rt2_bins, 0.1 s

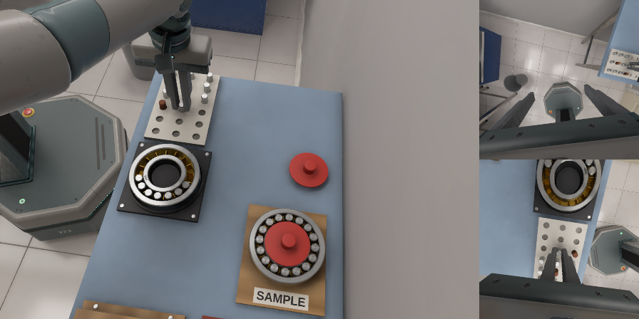R 524 -378 35, 0 0 -100, -93 36 0, 13. L 520 -14 252, 0 0 -100, 0 -100 0, 128. Camera 511 -854 620, 15 48 -87, 97 -23 4

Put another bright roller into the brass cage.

0 128 126 135 128 128 128 235 128 128 128 128 128 128 0
